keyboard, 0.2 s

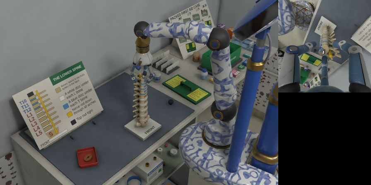R 12 967 1372, 1 100 0, -73 1 69, 52, tips 0 -34 146, 29 17 146, -29 17 146. Base. Camera 2102, 0 61 79, 100 1 0

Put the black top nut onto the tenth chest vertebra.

> r25
